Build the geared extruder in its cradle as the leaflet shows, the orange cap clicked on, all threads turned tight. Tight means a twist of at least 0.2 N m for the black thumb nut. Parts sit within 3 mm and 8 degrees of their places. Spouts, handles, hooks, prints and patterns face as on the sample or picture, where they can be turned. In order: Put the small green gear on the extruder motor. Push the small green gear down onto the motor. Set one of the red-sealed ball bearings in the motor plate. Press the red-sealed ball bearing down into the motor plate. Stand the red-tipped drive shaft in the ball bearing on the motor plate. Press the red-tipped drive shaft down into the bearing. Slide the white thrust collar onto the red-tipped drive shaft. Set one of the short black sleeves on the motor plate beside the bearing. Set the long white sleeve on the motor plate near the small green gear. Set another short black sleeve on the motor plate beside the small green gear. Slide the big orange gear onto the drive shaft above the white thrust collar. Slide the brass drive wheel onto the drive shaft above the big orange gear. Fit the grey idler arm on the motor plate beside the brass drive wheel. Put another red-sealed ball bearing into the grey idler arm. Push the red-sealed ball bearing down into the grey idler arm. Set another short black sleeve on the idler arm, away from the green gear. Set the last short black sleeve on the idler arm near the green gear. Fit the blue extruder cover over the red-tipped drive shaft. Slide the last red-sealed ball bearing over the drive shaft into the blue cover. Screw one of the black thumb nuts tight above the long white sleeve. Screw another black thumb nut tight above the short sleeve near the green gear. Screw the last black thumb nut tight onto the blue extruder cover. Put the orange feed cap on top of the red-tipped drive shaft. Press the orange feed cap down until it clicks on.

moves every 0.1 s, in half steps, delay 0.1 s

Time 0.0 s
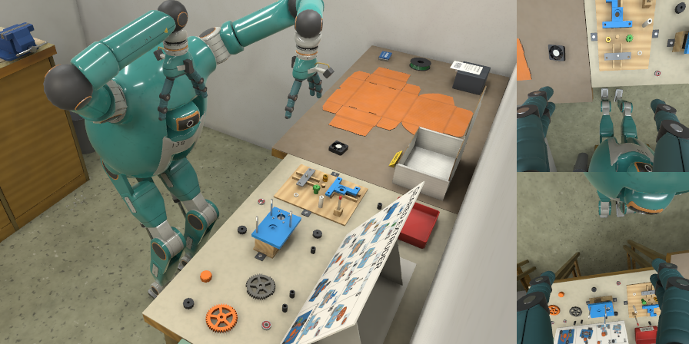C540 R450658514501600500561499579126t500425646i512574647m488574647e402616459 L533673538500600501440500420126t500575645i512426647m488426647e536628611

hold
L500492500
L500480500
L500458500
L500436500
L500424500
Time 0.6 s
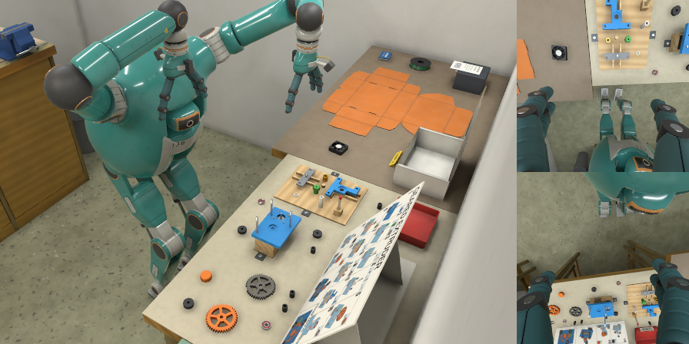C540 R450658514501600500561499579126t500425646i512574647m488574647e402616459 L534665538499600501440500420126t500575645i512426647m488426647e535625610

L499422502
L497434500e477466487
L500454500e477466494
L500474500e484476498
hold
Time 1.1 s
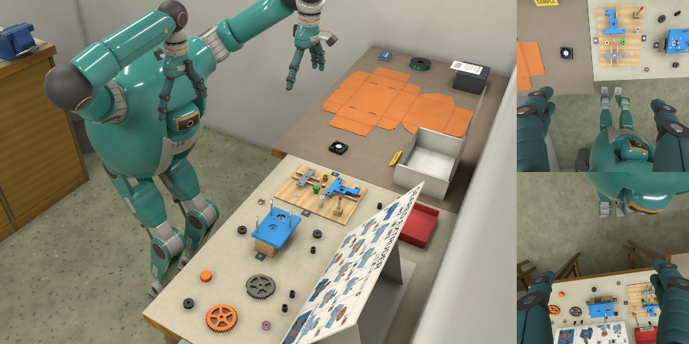C540 R450658514501600500561499579126t500425646i512574647m488574647e402616459 L533650538499600501440500420126t500575645i512426647m488426647e529618607

hold
hold
hold
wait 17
L500498500
L500494500
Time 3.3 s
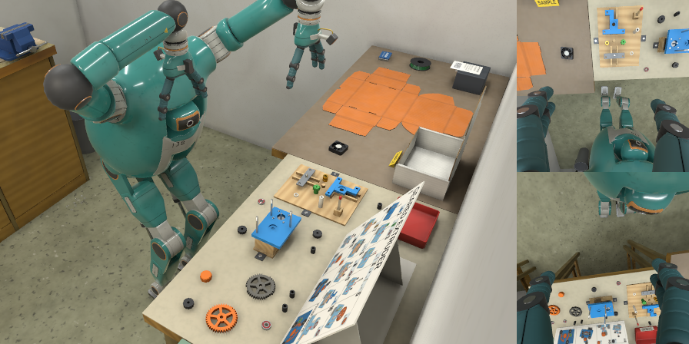C540 R450658514501600500561499579126t500425646i512574647m488574647e402616459 L533649538499600501440500420126t500575645i512426647m488426647e529617607

L500490500
L500490500
L500490500
hold
hold
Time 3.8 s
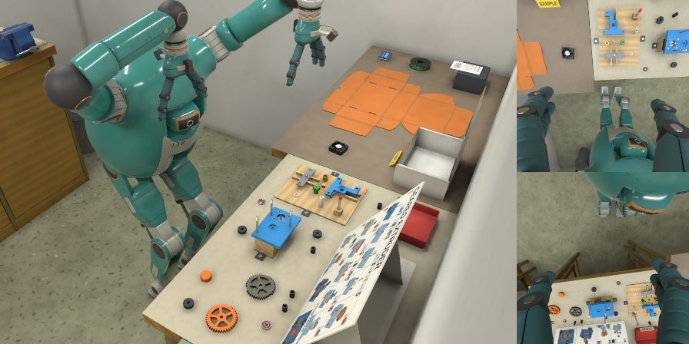C540 R450658514501600500561499579126t500425646i512574647m488574647e402616459 L533647538499600501440500420126t500575645i512426647m488426647e529617607

hold
B501499500
B505494500
B510488500
B515482499
L501500493 B520476499
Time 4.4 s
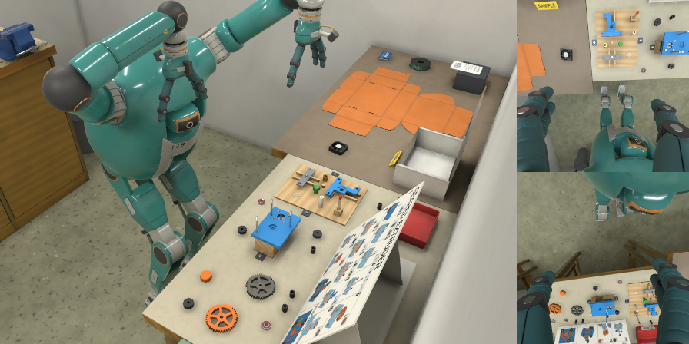C540 R450658509501600500561499579126t500425646i512574647m488574647e402616453 L534647533500600500440500420126t500575645i512426647m488426647e529617601

B524472499
B527469499
B529466499
B530465499
B530465498
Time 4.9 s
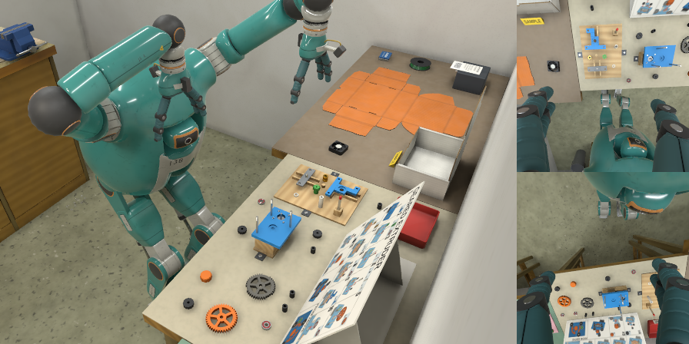C540 R452658485501600500561499579126t500425646i512574647m488574647e403616430 L535647509499600501440500420126t500575645i512426647m488426647e530616578

B529466498
B526469499
B524472499
B520476499
B516481499
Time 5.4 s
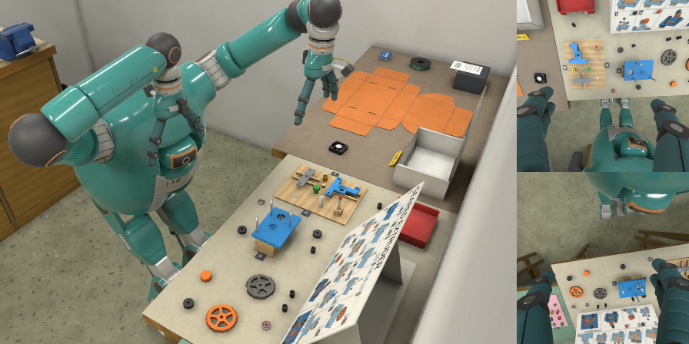C540 R452658464501600500562499579126t500425646i512574647m488574647e404616409 L536647487499600501439500421126t500575645i512426647m488426647e532616556

B511487500
B505494500
hold
hold
hold
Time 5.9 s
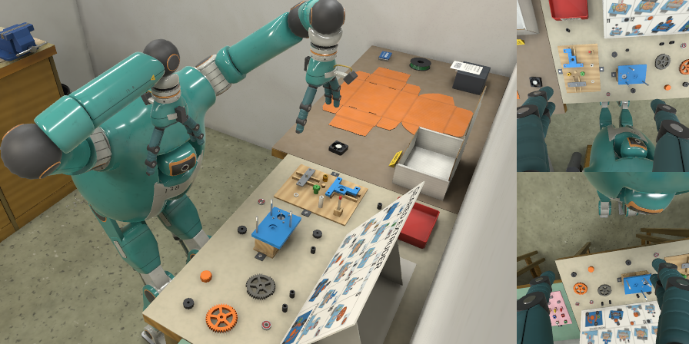C540 R452658460501600500562499579126t500425646i512574647m488574647e404616405 L536647483500600501439500421126t500575645i512426647m488426647e532616551

hold
L501504498t500499500i500501500m500501500
L502516504t500491500i500509500m500509500
L506536512498502499500t500488500i500512500m500512500
L510564520498506499500t500489500i500511500m500511500
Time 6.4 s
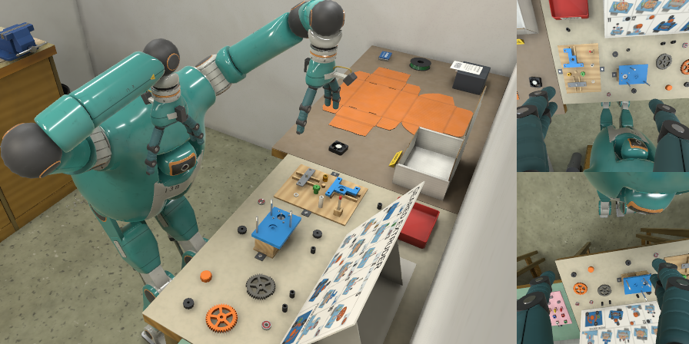C540 R452658460501600500562499579126t500425646i512574647m488574647e404616405 L536651484500600500439500421116t500567646i512434647m488434647e533618554

L512588527497506498500t500492500i500511500m500511500
L515602529498506496500t500493500i500511500m500511500
L516604532498506496500t500494500i500511500m500511500e521538551
L516606532497508498500t500494500i500511500m500511500e517536551
L514604531497508498500t500493500i500511497m500511497e515538547
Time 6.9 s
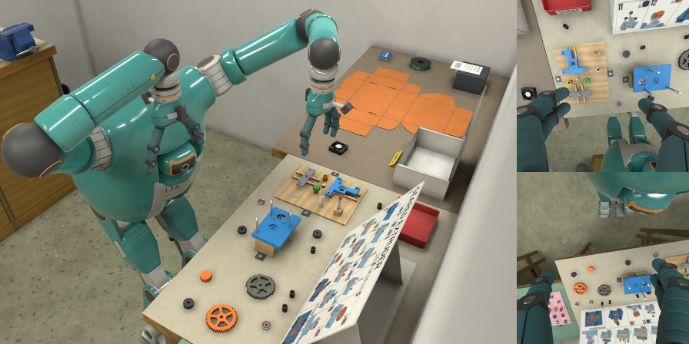C540 R452658460501600500562499579126t500425646i512574647m488574647e404616405 L540677492503600498434500425089t500556646i512450647m488450647e540628567

L515606529497508498500t500493500i500511493m500511493e514540541
L515606529497508498500t500492500i500512487m500512487e511538541
L514604531497506498500t500492497i500512486m500512486
L514604531498506499500t500491494i500511491m500511491
L514592528497506498500t500491491i500510496m500510496
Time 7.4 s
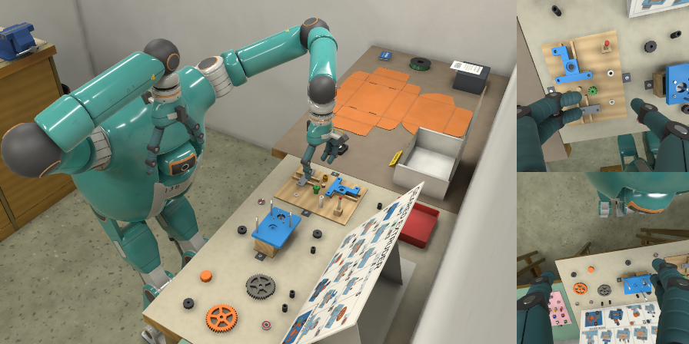C540 R452658460501600500562499579126t500425646i512574647m488574647e404616405 L544706500505600495429500430057t500544644i512470632m488470632e543639577

L512580524497506498500t500489488i500507499m500507499
L509556517t500489489i500505499m500505499
L506534509498502499500t500491492
L502516504t500493497
Lt500495499
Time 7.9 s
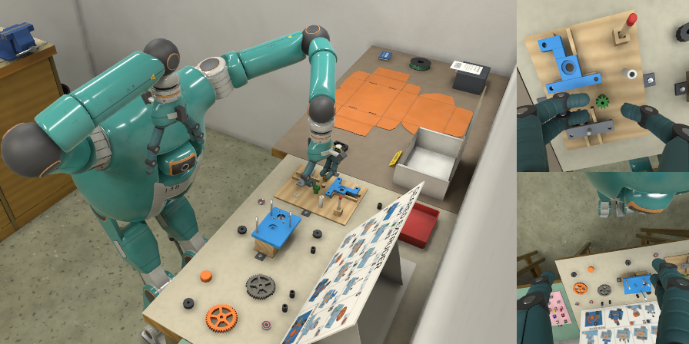C540 R452658460501600500562499579126t500425646i512574647m488574647e404616405 L546720504506600494427500432035t500529629i512477631m488477631e543645581

Lt500505504i500502500m500502500
Lt500497500i500501500m500501500
L500500500
L499506502i500499500m500499500
L495514504
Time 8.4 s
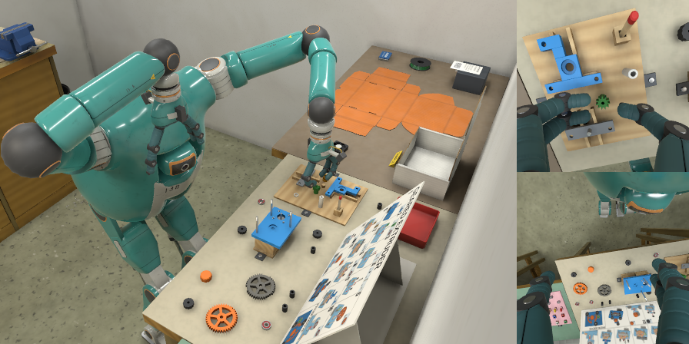C540 R452658460501600500562499579126t500425646i512574647m488574647e404616405 L546720504506600493427500432030t500525630i512478630m488478630e543645581

L492524507502498501500
L492530507
L495532504e502504497
L497530500
L500524500
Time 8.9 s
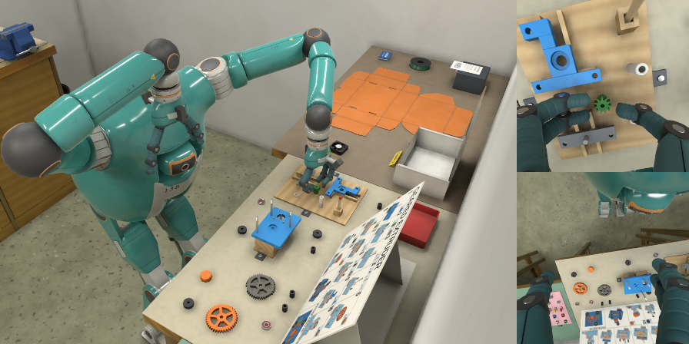C540 R452658460501600500562499579126t500425646i512574647m488574647e404616405 L544727506506600494427500431030t500524630i512477631m488477631e544647580

L500518500
hold
hold
hold
Lt500496500i500505500m500505500
hold
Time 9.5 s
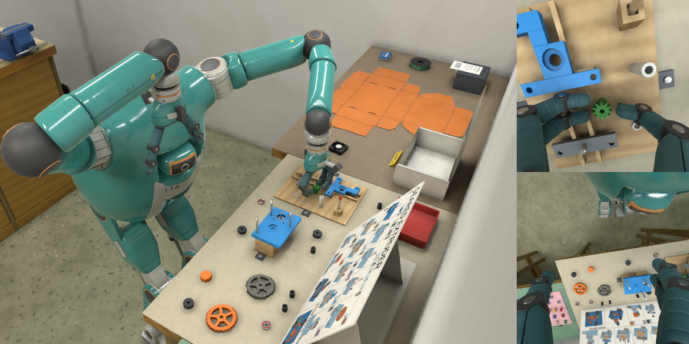C540 R452658460501600500562499579126t500425646i512574647m488574647e404616405 L544730506506600494427500431029t500524630i512478630m488478630e545648579

Lt500496500i500505500m500505500
Lt500497500i500505500m500505500
Lt500497500i500505500m500505500
Lt500497500i500505500m500505500
Lt500496500i500505500m500505500
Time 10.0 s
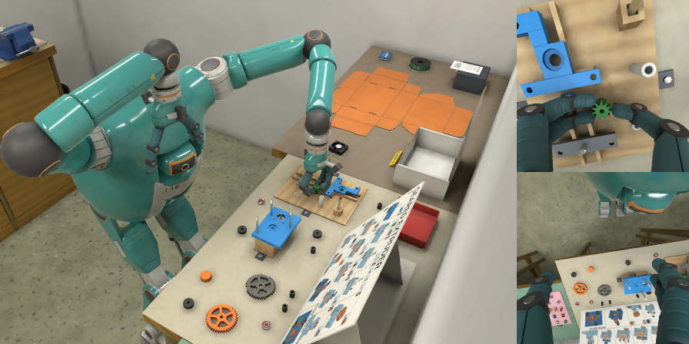C540 R452658460501600500562499579126t500425646i512574647m488574647e404616405 L544730506506600494427500431017t500519630i512485631m488485631e545648579

Lt500500499i500501500m500501500
Lt500499498i500501499m500501499
Lt500498498
Lt500496499i500503499m500503499
hold
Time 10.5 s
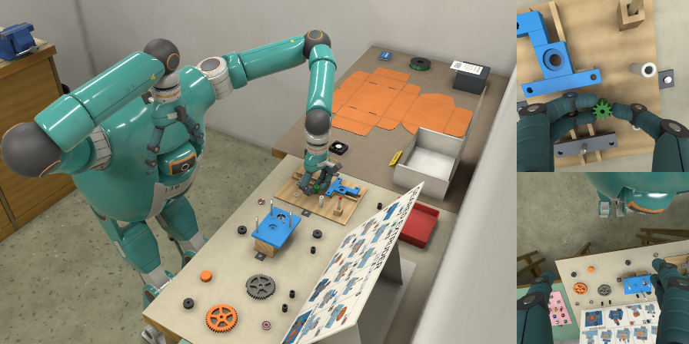C540 R452658460501600500562499579126t500425646i512574647m488574647e404616405 L544730506506600494427500431015t500518629i512486631m488486631e545648579

Lt500497499i500503499
hold
hold
L500492500
L498484496
L488474483500496500500
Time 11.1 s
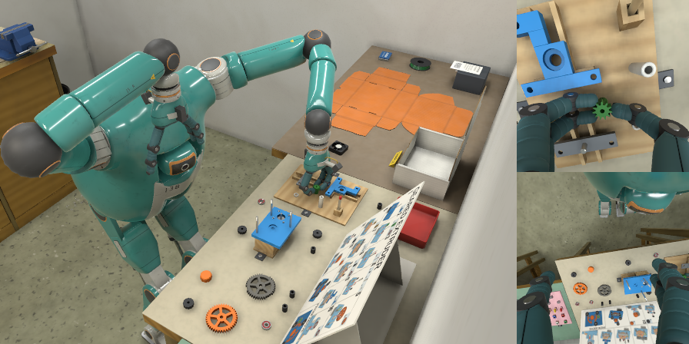C540 R452658460501600500562499579126t500425646i512574647m488574647e404616405 L544729506506600494427500431015t500518630i512486631m488486631e544647580

L476468469502492501500
L461466452503490502500
L449468436503486502500
L442470425503484502500e501480410
L438470420502482504500e496480404
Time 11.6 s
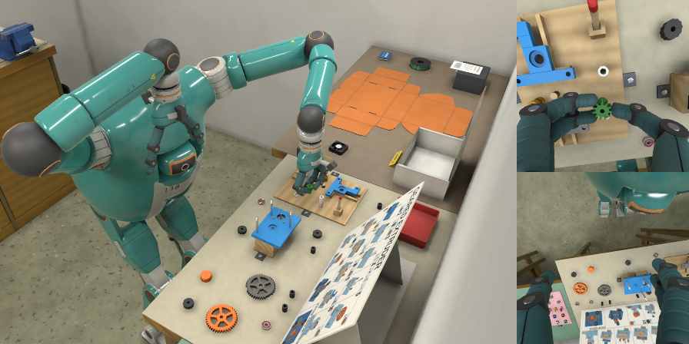C540 R452658460501600500562499579126t500425646i512574647m488574647e404616405 L535720493505600497434501425015t500518630i512486631m488486631e545643564

L436470419502482504500e490482404
L437470421502482504500e484486405
L443474429502484504500e480486417
L452478441502486504500
L466484459500490503500
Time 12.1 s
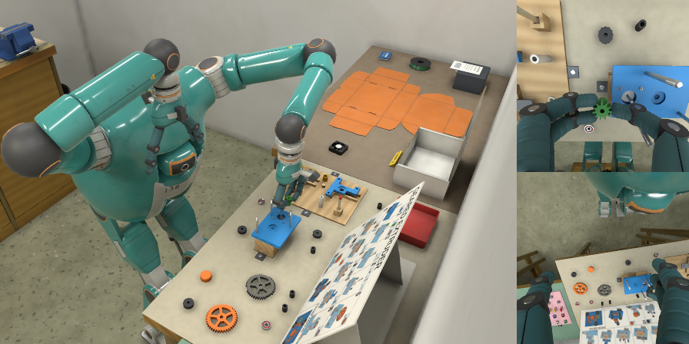C540 R452658459501600500562499579126t500425646i512574647m488574647e404617405 L519713473502600500447501415015t500518630i512486631m488486631e541639540

L481490475
L491496488500498500500
hold
hold
L502500501
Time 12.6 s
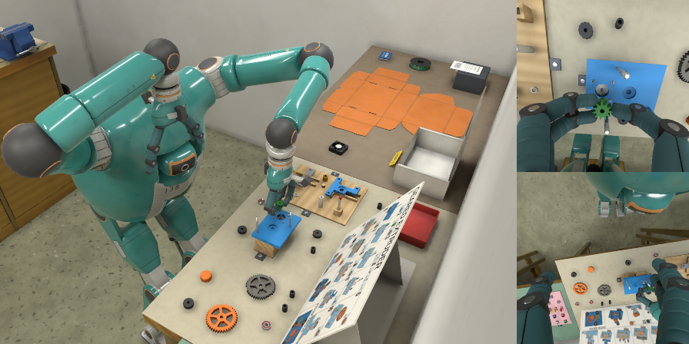C540 R452658460501600500562499579126t500425646i512574647m488574647e404617405 L515711468501600500450501413015t500518630i512486631m488486631e540639536

hold
hold
hold
L502500501
hold
hold
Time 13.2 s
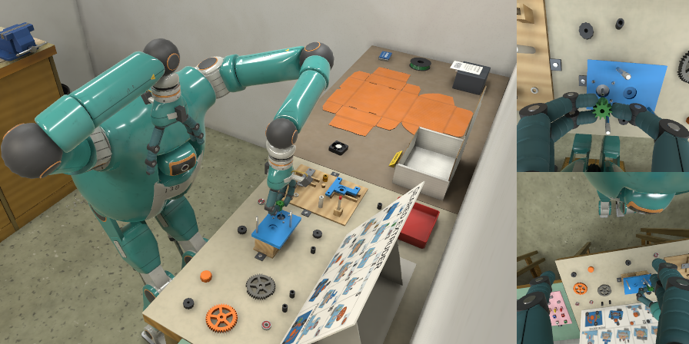C540 R452658460501600500562499579126t500425646i512574647m488574647e404617405 L515711468501600500450501413015t500518630i512486631m488486631e540639537

hold
L502504497500498497500
L505508496499498492500
L505510496499498492500
L504510498499498494500
L503508500
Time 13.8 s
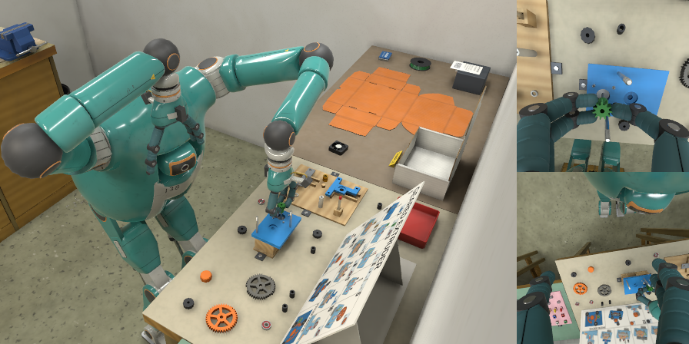C540 R452658460501600500562499579126t500425646i512574647m488574647e404617405 L516713467506600499452503412015t500518630i512486631m488486631e540639535

L501504498500500497500
L500500500
hold
L500500500
hold
L498504499
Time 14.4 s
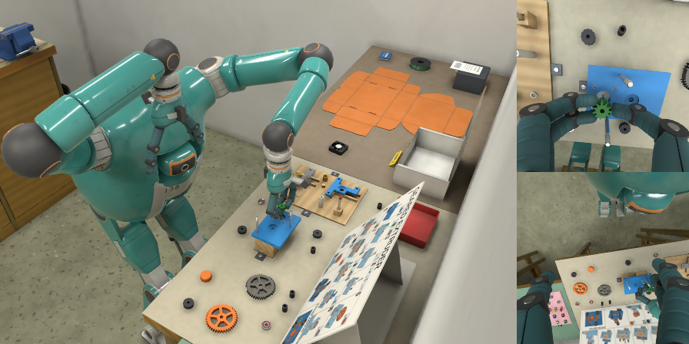C540 R452658460501600500562499579126t500425646i512574647m488574647e404617405 L516713467507600499452503412015t500518630i512486631m488486631e539639535

L498508499
L500508500t500498500i500503498m500503498
L502504501
hold
L500502500
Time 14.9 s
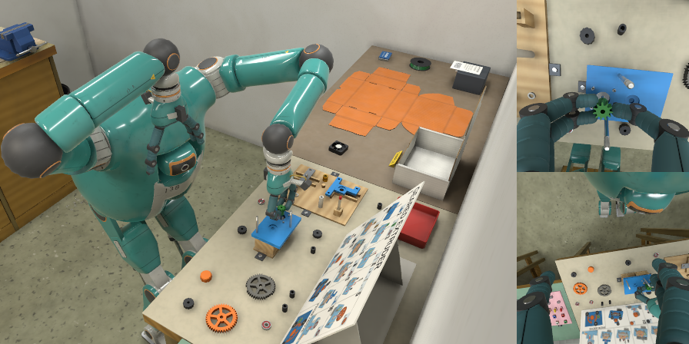C540 R452658460501600500562499579126t500425646i512574647m488574647e404617405 L516714467507600499452503412015t500518630i512487630m488487630e540639535

hold
Lt500498499i500502499m500502499
Lt500499500i500501500m500501500
L500500500t500501500i500499500m500499500
Lt500502500i500497500m500498500
L500498500t500503500i500496500m500496500
L500486500t500505500i500495500m500495500
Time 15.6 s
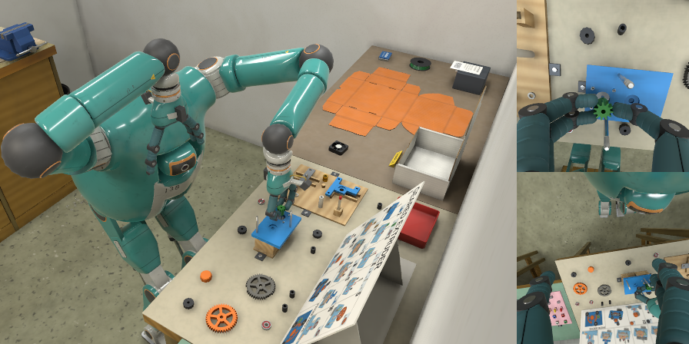C540 R452658460501600500562499579126t500425646i512574647m488574647e404617405 L516714467507600499452503412018t500520631i512485630m488486630e540639535

L502474501502500501500t500503499i500495500m500494500
L506474509502500504500t500501499
L509482517501500508500t500499499
L513494523500500510500i500499501
L514504521501500508500t500499500
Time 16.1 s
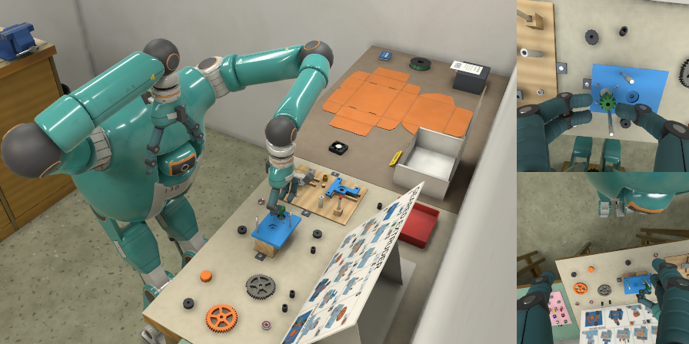C540 R452658459501600500562499579126t500425646i512574647m488574647e404617405 L518709470503600500452502412026t500523629i512480630m488479630e541638540

L507512513501500506500
L502516504
L502518501
L500520500
L502524501
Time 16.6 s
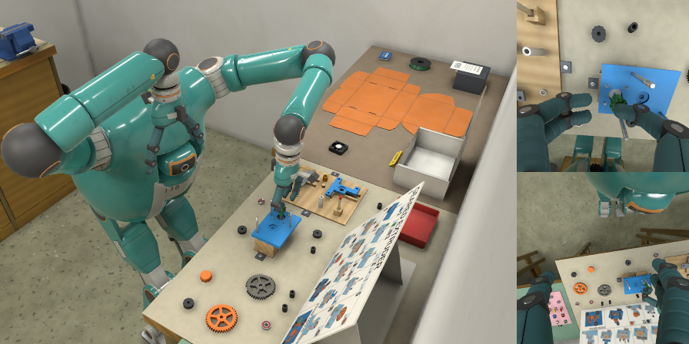C540 R452658460501600500562499579126t500425646i512574647m488574647e404616405 L519712472500600500452500412025t500521628i512479631m488479630e542641542

L502528501
L503530502503500500500t500502504
L502534504t500503505
L504536505t500504506e500508493
L504534505
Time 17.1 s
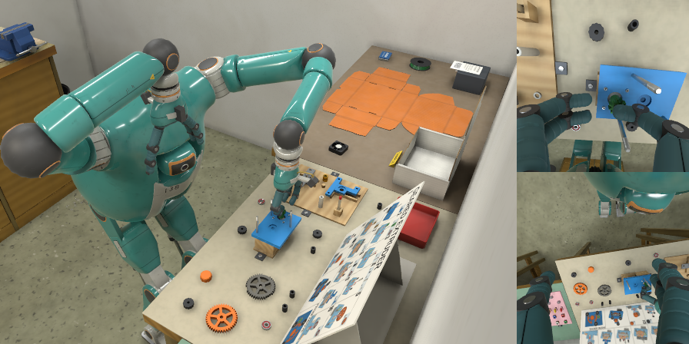C540 R452658460501600500562499579126t500425646i512574647m488574647e404616405 L519716472500600499451499413024t500520626i512479631m488479630e543642541

L502526504t500505507
L502524504
hold
Lt500507508
hold
Lt500508509
L504520505t500509509
L504502505
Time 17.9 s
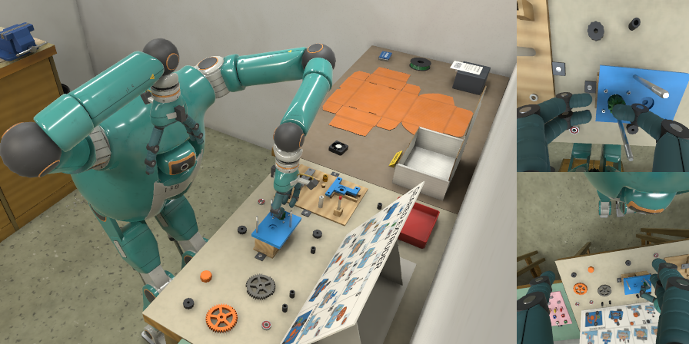C540 R452658460501600500562499579126t500425646i512574647m488574647e404616405 L519717472499600498452498413024t500520627i512479631m488479630e543642541

L502484504t500510509
hold
L498502499
L500512500t500500499
L500520500t500499499
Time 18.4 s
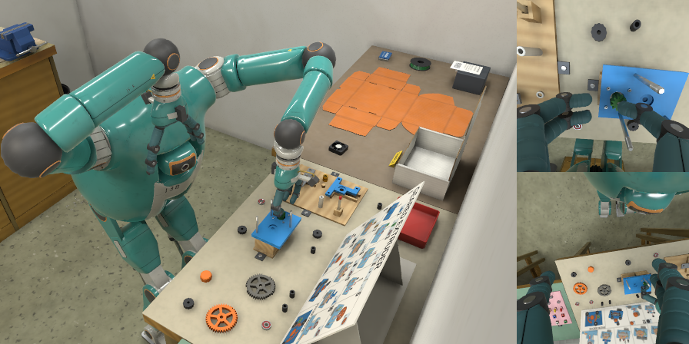C540 R452658460501600500562499579126t500425646i512574647m488574647e404616405 L519714472500600500452500412031t500527635i512479631m488479630e542641541

L500526500t500498498
L500530503t500498499
L504534505
L504536508t500499502
hold
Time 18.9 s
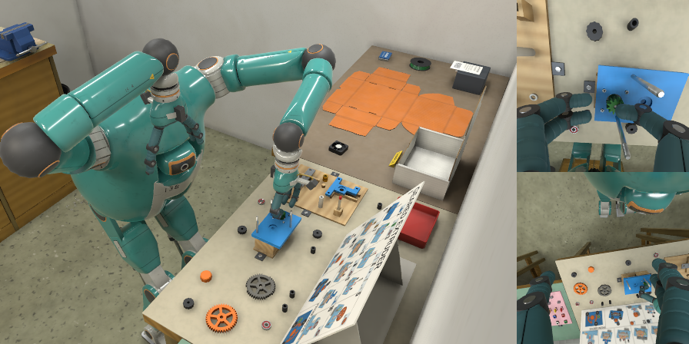C540 R452658460501600500562499579126t500425646i512574647m488574647e404616405 L518717471499600498451498413027t500523627i512479631m488479630e543643541

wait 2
L506530512t500500506
Lt500500507
hold
L506526512t500500508
L506502512
L505474514t500501508
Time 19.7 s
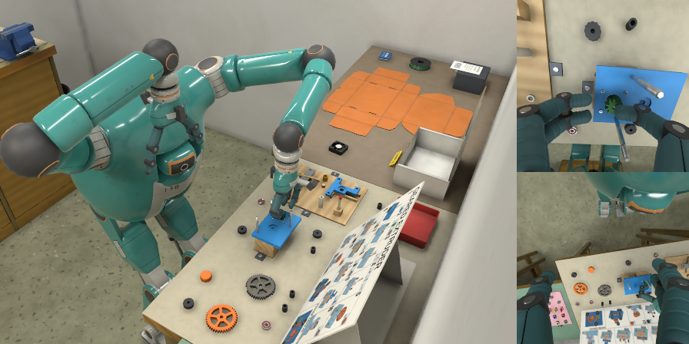C540 R452658459501600500562499579126t500425646i512574647m488574647e404616405 L518716471499600498451497413026t500522628i512479631m488479630e543642541

L500448513506494499500
L491428516501484498500t500500499e489458517
L477442533501464498500t500499496e490454530
L467466550502446501500e492462537
L461490564502434501500t500500497
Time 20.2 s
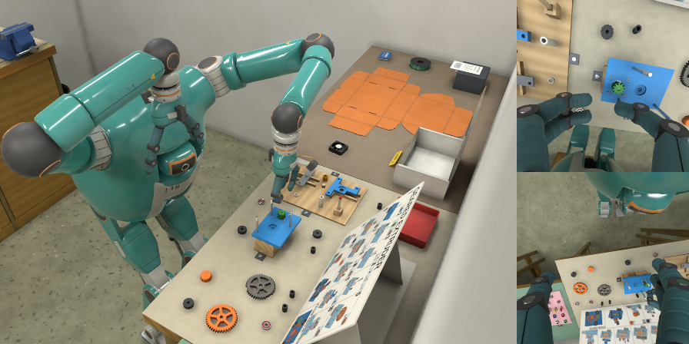C540 R452658460501600500562499579126t500425646i512574647m488574647e404616405 L515703477500600500469500405026t500522632i512479631m488479630e541633548

L458506568500428500500
L458528568502428501500t500500499
L461542561500432503500
L472564544499450502500e504510511
L484580528500470500500
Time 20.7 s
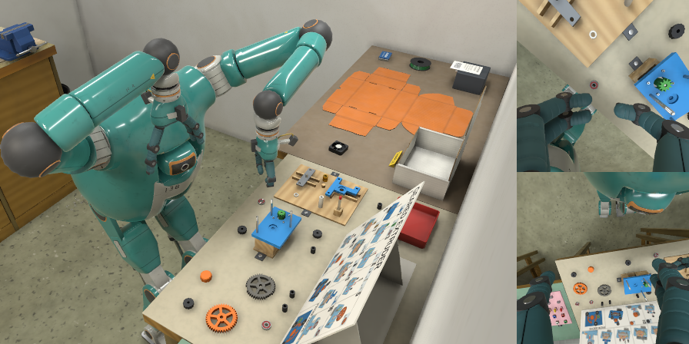C540 R452658460501600500562499579126t500425646i512574647m488574647e404616405 L505709494500600500531500405026t500522630i512479631m488479630e541632557

L493578512502486501500
L498568503
L500550500
L500530500
L500514500
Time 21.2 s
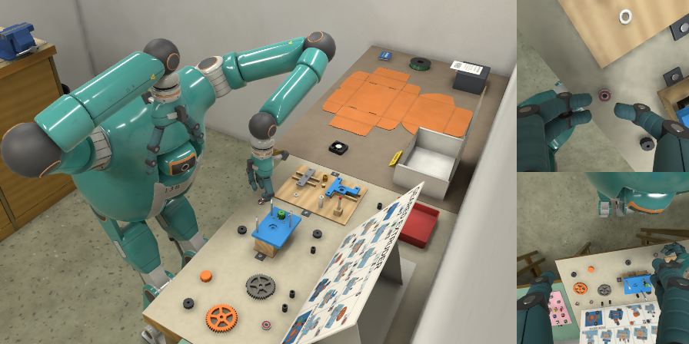C540 R452658459501600500562499579126t500425646i512574647m488574647e404616405 L503726497499600500540500408026t500522629i512479631m488479630e544639552

hold
hold
hold
L501506498
L500514497
L500520497498502499500
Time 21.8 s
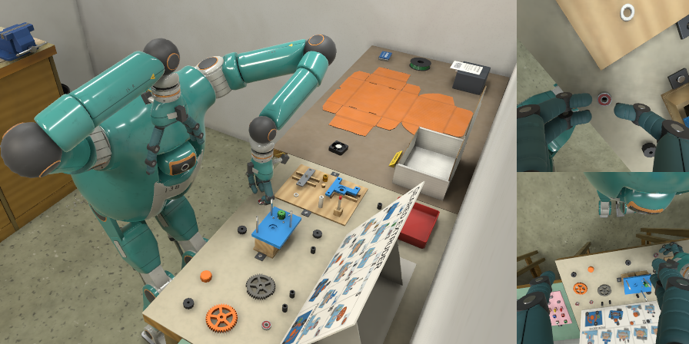C540 R452658460501600500562499579126t500425646i512574647m488574647e404616405 L503729497499600500540500408026t500522629i512479631m488479630e544641552

L502520497
L501518498
L500514500e499502492
hold
hold
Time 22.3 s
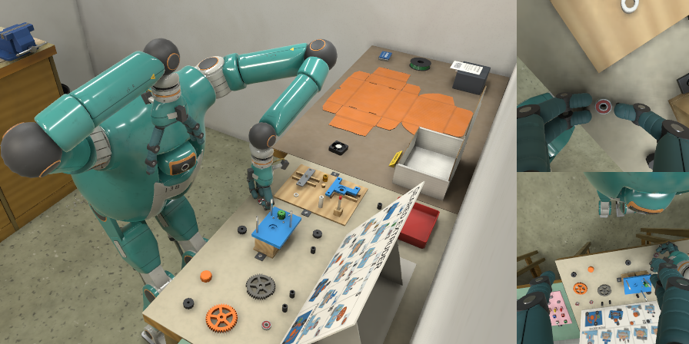C540 R452658460501600500562499579126t500425646i512574647m488574647e404616405 L503733496500600499539499408026t500522629i512479631m488479630e544642550

hold
L500500500t500495500i500505500m500504501
hold
Li500505500m500505500
Lt500497500i500505500m500505500
Lt500497500i500505500m500505500
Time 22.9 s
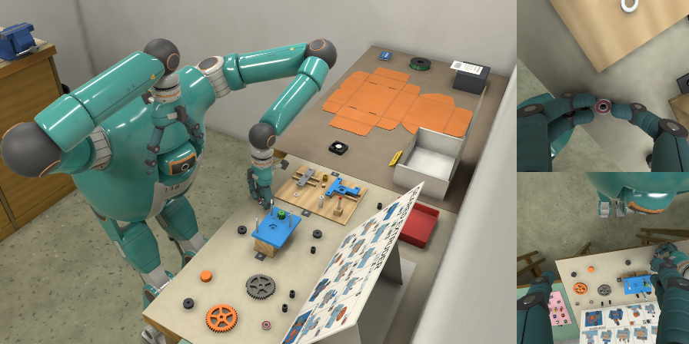C540 R452658460501600500562499579126t500425646i512574647m488574647e404616405 L503733496500600499539499408017t500518630i512484631m488483631e544642550

Li500505500m500505500
Lt500501500i500501500m500501500
Lt500498498i500503498m500503498
Lt500495497i500505497m500504497
Lt500493495i500506496m500506496
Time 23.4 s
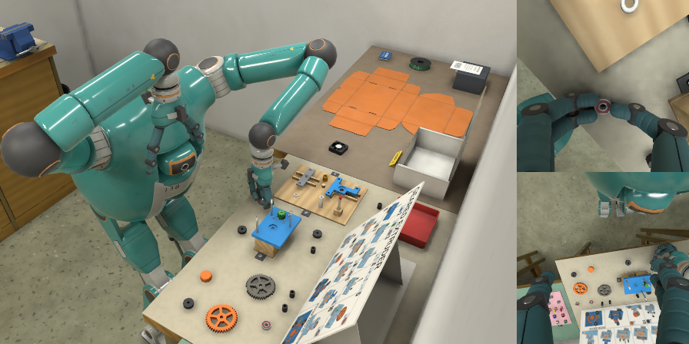C540 R452658460501600500562499579126t500425646i512574647m488574647e404616405 L503733496500600499539499408013t500517630i512487631m488486631e544642550

hold
Lt500491496i500507497m500507497
Lt500491496
hold
hold
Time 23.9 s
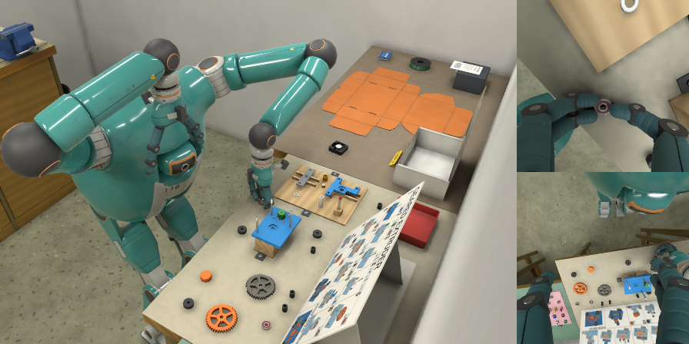C540 R452658460501600500562499579126t500425646i512574647m488574647e404616405 L503733496500600499539499408013t500517630i512487631m488486631e544642550

L500492500
L500482500
L500464500
L500446500
L501424498
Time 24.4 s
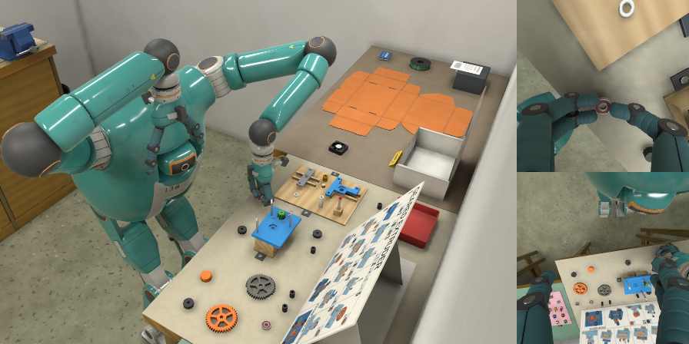C540 R452658460501600500562499579126t500425646i512574647m488574647e404616405 L503727496500600499539499408013t500517630i512487632m488486631e543638553

L502410494501498498500
L503410472501492498500e480454500
L509420446502486501500e478458476
L514442420502478501500
L517464402500474500500
